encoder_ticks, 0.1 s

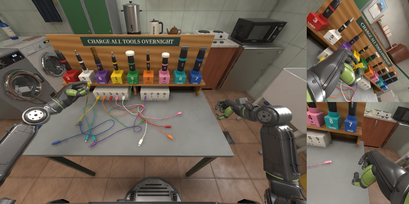R joints 4 36 20 121 50 -84 32, 447 -337 114, 17 42 -89, 96 -28 5, 17, tips 17 25 107, 17 69 107, 6 44 74, -10 40 66, -21 39 60. L joints -3 56 9 110 105 -23 47, 509 308 251, 42 -91 0, -91 -42 1, 4, tips 18 -33 107, 18 -58 109, 7 -45 62, -10 -44 56, -23 -42 50. Torso joints 387. Base. Head 0 46. Camera 101 1 557, 70 0 -72, 0 -100 0
2099,2463,2275,3428,2620,1095,2414,17,17,25,107,17,69,107,6,44,74,-10,40,66,-21,39,60,2012,2687,2155,3303,3244,1789,2580,4,18,-33,107,18,-58,109,7,-45,62,-10,-44,56,-23,-42,50,387,0,0,2048,2048,2570

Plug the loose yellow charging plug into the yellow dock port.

2100,2463,2275,3428,2620,1094,2415,17,17,25,107,17,69,107,6,44,74,-10,40,66,-22,40,59,1983,2773,2109,3346,3077,1900,2778,0,19,-48,98,22,-42,98,7,-45,63,-10,-44,55,-21,-42,51,386,0,0,2048,2047,2569
